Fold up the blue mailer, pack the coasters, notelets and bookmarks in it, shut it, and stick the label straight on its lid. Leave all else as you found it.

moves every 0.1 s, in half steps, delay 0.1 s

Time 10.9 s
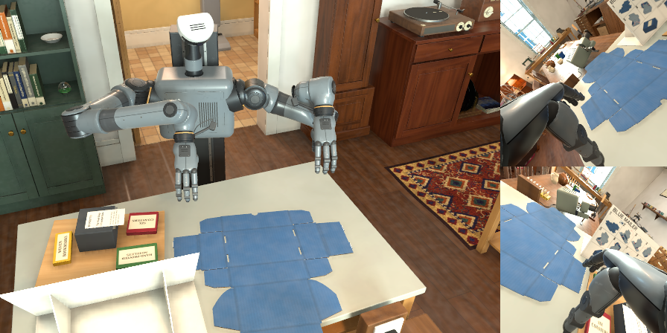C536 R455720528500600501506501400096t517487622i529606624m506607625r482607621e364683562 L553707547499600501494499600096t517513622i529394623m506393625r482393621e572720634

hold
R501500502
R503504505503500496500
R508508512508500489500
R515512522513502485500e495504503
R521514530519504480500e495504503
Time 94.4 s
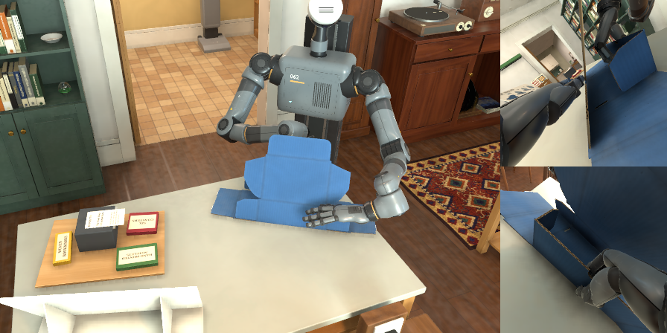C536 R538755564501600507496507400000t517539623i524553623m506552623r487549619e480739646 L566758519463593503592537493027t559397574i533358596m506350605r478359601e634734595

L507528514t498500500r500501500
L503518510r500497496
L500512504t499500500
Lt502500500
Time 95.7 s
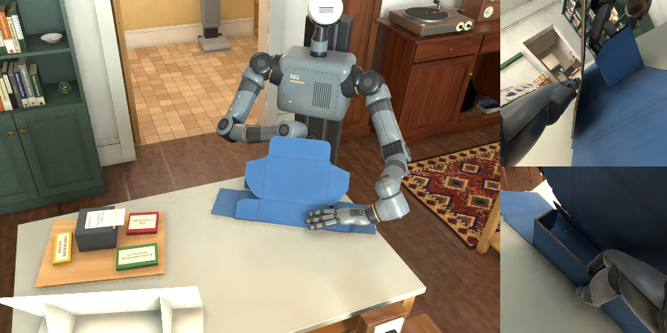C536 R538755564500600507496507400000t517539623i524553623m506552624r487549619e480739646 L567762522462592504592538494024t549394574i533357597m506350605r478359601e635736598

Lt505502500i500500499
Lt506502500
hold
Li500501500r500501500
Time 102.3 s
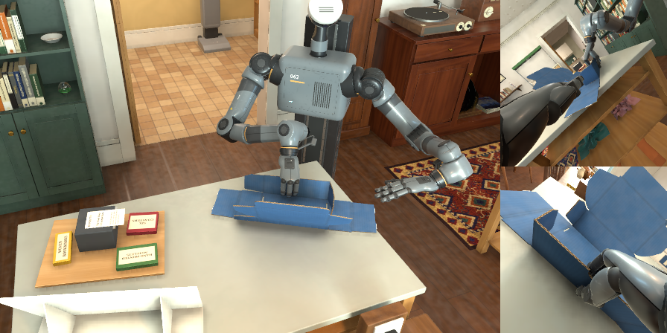C536 R538755565500600507496507400000t517539623i524553623m506552624r487549619e480739647 L630755545463593494592538513025t558397574i533360600m506350605r478357599e668738633

L540538487r500498497
L513514494m500497496r500497496
hold
hold
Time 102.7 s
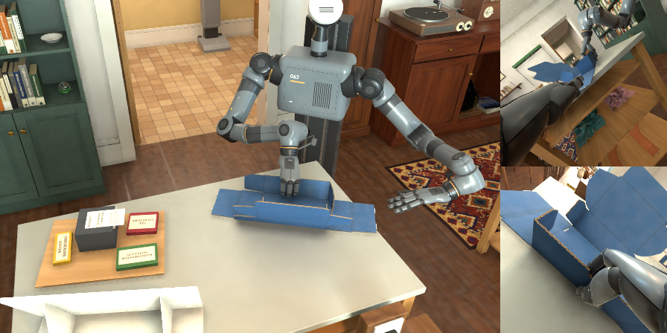C536 R538755565500600507496507400000t517539623i524553623m506552624r487549619e480739647 L638761544463593495592538513025t558397574i533360600m506350605r478358600e668738632

hold
L499522512500498500500
L497542526500496500500
L494548529500496500500
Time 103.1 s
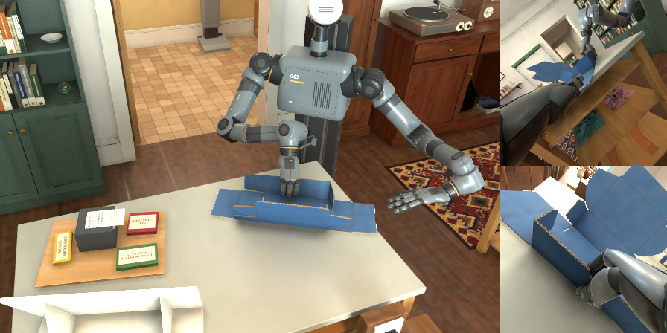C536 R538755565500600507496507400000t517539623i524553623m506552624r487549619e480739646 L637764546463593494592537514025t558397574i533360600m506350605r478357599e668740636

L491548527500496500500
L484542521500496500500e498512532
L476536514
L467526509502498499500
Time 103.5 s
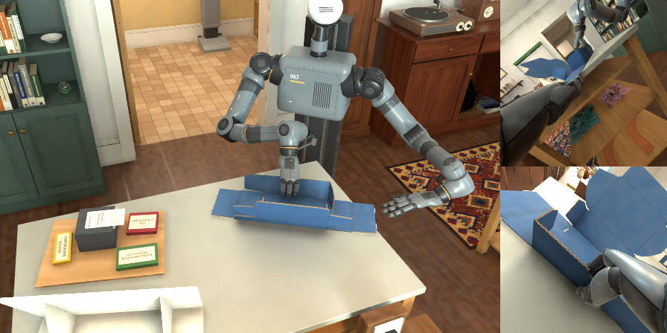C536 R538755565500600507496507400000t517539623i524553623m506552624r487549619e480739646 L635773552463593493591538517025t558397574i533360600m506350605r478357599e667743643

L459516506
L456506505500498500500
L460498504
L473480500r500498497
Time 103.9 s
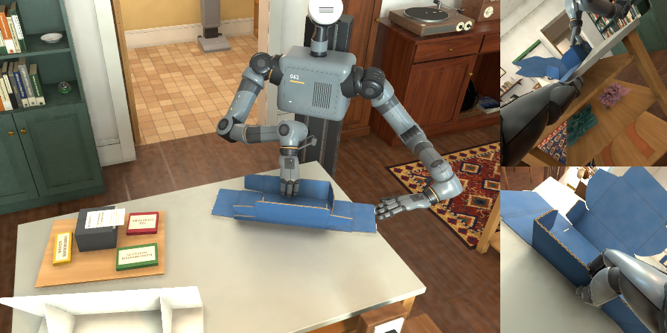C536 R538755565500600507496507400000t517539623i524553623m506552624r487549619e480739646 L626776554463593493591537518025t558397574i533360600m506350605r478357599e665745645

L488464493
L489464481r500497496
L483468468
L476464463m500496495
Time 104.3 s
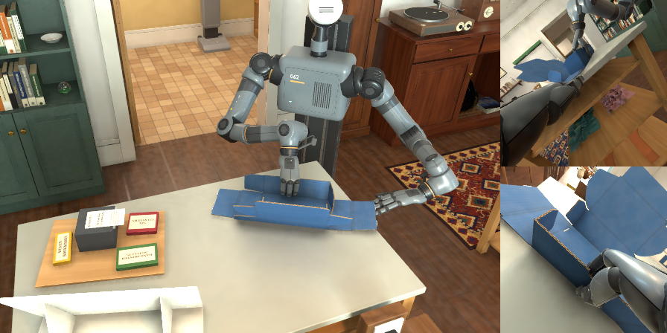C536 R538755565500600507496507400000t517539623i524553623m506552624r487549619e480739646 L622769551464593493591537518025t558397574i533360600m506350606r478358600e665744641

L472452465
L463434473i500497496m500497496
L452420483m500497495
L441426488m500496495r500498497
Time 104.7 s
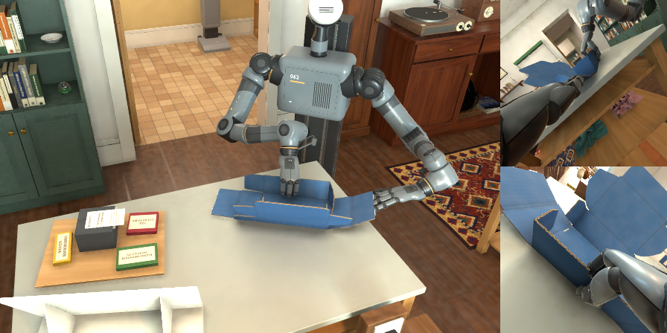C536 R538755565500600507496507400000t517539623i524553623m506552624r487549619e480739646 L615756545464593493591537518025t558397574i533360600m506350606r478357599e665741633

L434440492501502502500m500496494r500497496
L434458492501504502500m500496493r500497497
L441472493499506503500m500496493r500497496
L464488495m500496492
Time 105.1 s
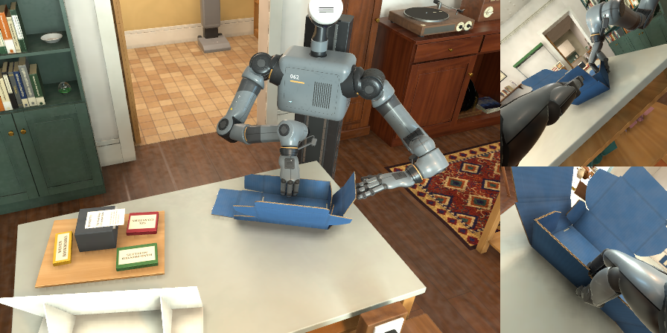C536 R538755565500600507496507400000t517539623i524553623m506552624r487549619e480739646 L601744544463593494591537516025t558397574i533360600m506350605r478356597e663740626

L488498497500502500500m500496492r500500499
Lm500497493r500501501
Lm500499495
Lm500497498
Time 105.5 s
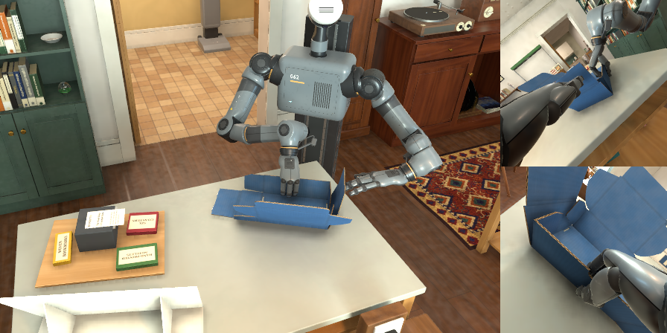C536 R538755565500600507496507400000t517539623i524553623m506552624r487549619e480739646 L598743544463593494592537515027t558397574i533360600m506347598r478355596e663740625

Lt510507505i500502502m500499502r500502502
Lt523532520i498513512m500508510r502521516
Lt515562538i497523518m500530523r507572519
Lt481585545i497524516m500541523r508597485
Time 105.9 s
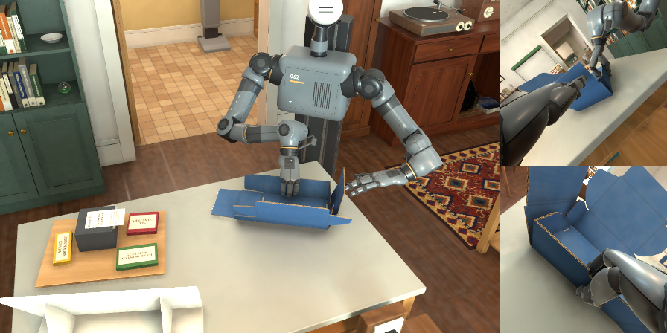C536 R538755565500600507496507400000t517539623i524553623m506552624r487549619e480739646 L598743544463593494592538515037t574413584i532369609m506350604r479368608e663740625

Lt440586531i498520511m500531515r506578457
Lt448558514i499511505m500520506r502535455
Lt464532499m500512502
Lt487513496m500510501r500501493
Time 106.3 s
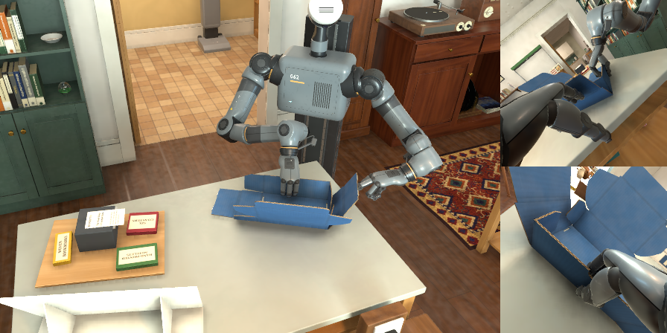C536 R538755565500600507496507400000t517539623i524553623m506552624r487549619e480739646 L598743544463593494592538514096t527504625i529393623m506390624r487460574e663740625

Lt493506498r500500495
Lr500499496
hold
L494496496501502502500t499489502i499508502m500505500
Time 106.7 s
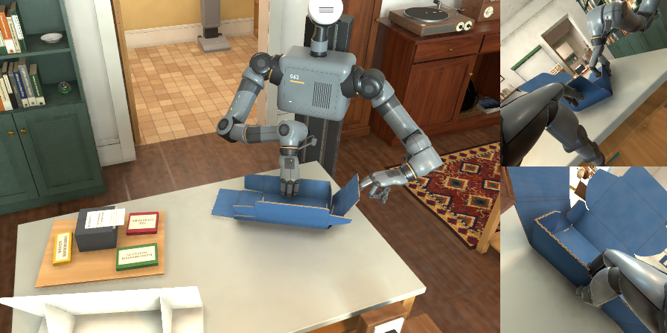C536 R538755565500600507496507400000t517539623i524553623m506552624r487549619e480739646 L598743544463593494592538514096t517513622i529394623m506397625r487460567e663740625

L482486491499510507500t500488502i499514502m500509500
L473478486499516512500t500487502i499515501m500511500
L473476484501518515500t500491500i499510499m500511499
L478482486501516515500i499509499m500511500
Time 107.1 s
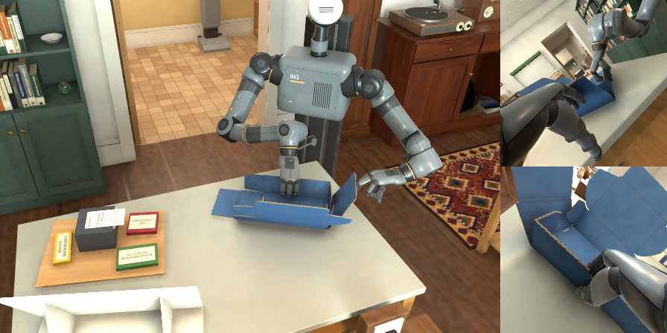C536 R538755565500600507496507400000t517539623i524553623m506552624r487549619e480739646 L594739542457590497590543507076t517501624i528409625m506408625r487460567e660739619

L491496491499512512500i499511500m500511500
L505510491499508507500t500497498i499506500m500505500
L514520493t500491500i500505500m500504500
L519526493t500497500i500501500
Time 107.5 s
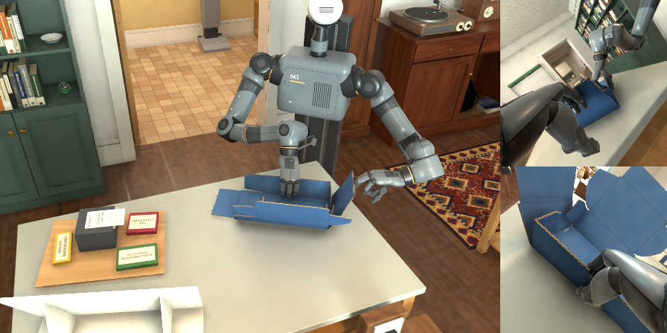C536 R538755565500600507496507400000t517539623i524553623m506552624r487549619e480739646 L593739541450586501586550499059t517495623i527419625m506419625r487460567e657740617

L522528494t500487500i499508500m500508499r500500498
L524528495t501475497i499514498m500514497r500500497
L524528495t502466493i499517497m500516495r500500497
L522528494t500504500i501494500m500494501r500500502
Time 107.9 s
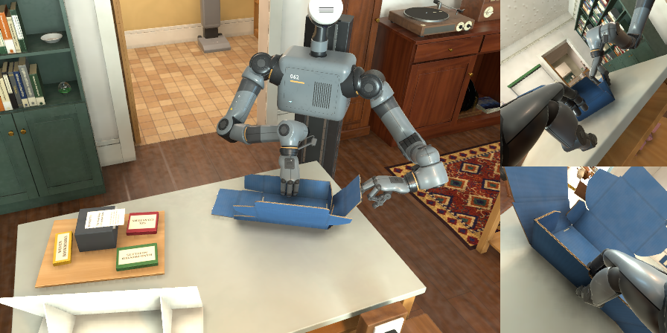C536 R538755565500600507496507400000t517539623i524553623m506552624r487549619e480739646 L598744540450586501586550499029t517476623i526430624m506430623r487459565e658741619

L522528494
L520524495r500500502
L511514495
hold
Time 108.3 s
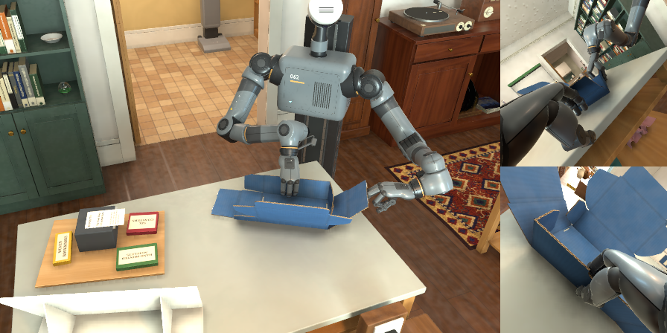C536 R538755565500600507496507400000t517539623i524553623m506552624r487549619e480739646 L603749539449586501586551499046t517484623i526421624m506422625r487460567e658741620

hold
hold
Rt503522490i499489495m500494497r500499500
Rt500504499i500498500m500499500r500499500 L499502498
Rt500499500i500501500m500501500r500501500
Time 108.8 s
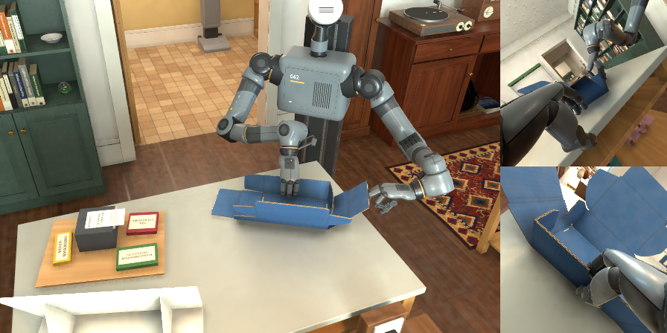C536 R538755565500600507496507400000t517537623i524553623m506552624r487549619e480739646 L603749539450586501586550499048t517486623i526421624m506421625r487460567e658741620

Rt500499500i500502500m500502500r500502500
Rt500499499i500503500m500503500r500503500
Rt500499499i500505501m500504500r500503500
Rt500494500i501512502m500511501r499509500
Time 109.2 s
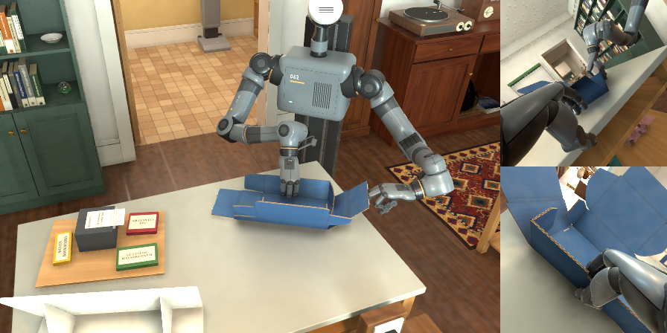C536 R538755565501600507496507400002t517535623i524553622m506553622r487552619e480739647 L603750539450586501586550499048t517486623i526421624m506421625r487460567e658741620

Rt500487501i502521503m500520502r499514501
Rt500482501i503531503m500527502r498519502
Ri503534503m500526502
Rt500492500i503534501m500524501r499512501
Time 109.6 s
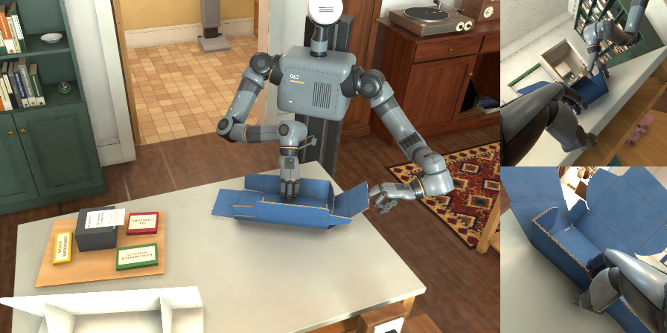C536 R538755566501600507496507400035t517519624i525568622m506574623r485570621e480739647 L603749540450586500586550499048t517486623i526421624m506421625r487460567e658741620

Ri503530500m500517501
Ri502525499
Ri502520500m500506502
Ri501515500m500503502
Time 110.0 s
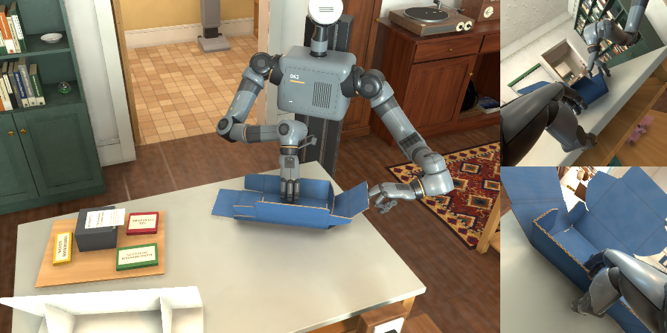C536 R538755565501600506496506400054t516516624i527588623m506586623r485577621e480739647 L603749539450586500586550499048t517486623i526421624m506421625r487460567e658741620

Ri501509501m500501503
R496518495i500504501m500499503
R495506498i500500501m500498503
R494494501i500495501m500498502
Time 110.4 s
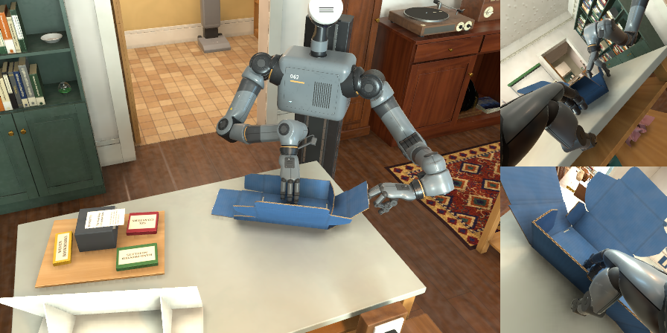C536 R538754565500600506496506400056t516516624i528594624m506583625r485577621e480739647 L603750539450586501586550499048t517486623i526421624m506421625r487460567e658741620

R495482503i499488501m500497502
R495470503i499485500m500496501
R497466504i499488500m500496499
R499466503m500496499
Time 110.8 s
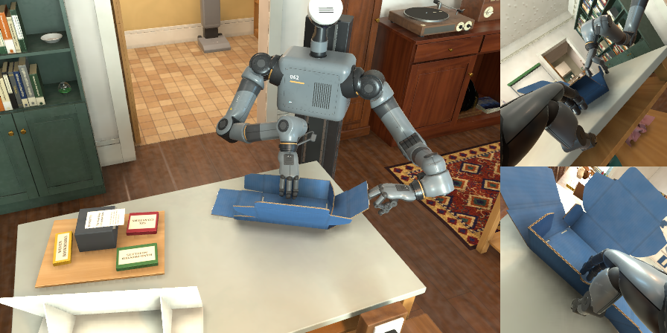C536 R537749566500600508496508400047t516516624i526579625m506579626r485577621e480738645 L603750539450586501586550499048t517486623i526421624m506421625r487460567e658741620

R498464501m500498499
R498458501m500499499
R500446500500498500500e499476479
R484444503501500497500
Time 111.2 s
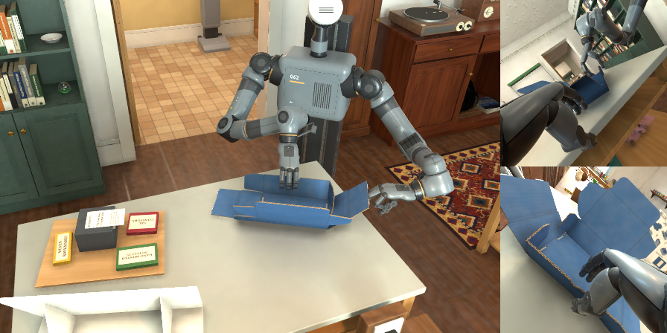C536 R537740566500600509496509400044t516516624i526577625m506577625r485577621e481734641 L603750539450586501586550499048t517486623i526421624m506421625r487460567e658741620

R443458510500502491500
R407478514499504485500
R393488507499506479500
R391494494499506474500
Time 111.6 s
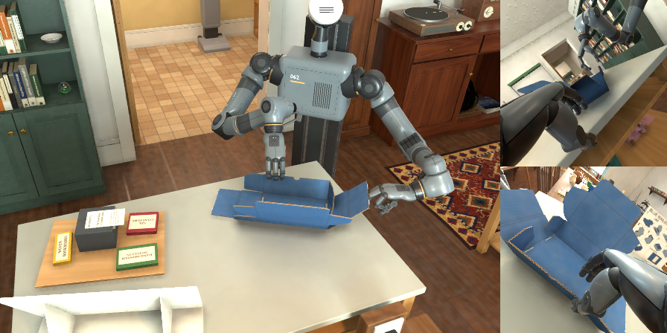C536 R520733567512599508494509401044t517516624i526577625m506577624r485577621e473735649 L603750539450586501586550499048t517486623i526421624m506421625r487460567e658741620

R394498482498506472500
R398500467498508472500
R405502450499508474500
R414506437497508475500
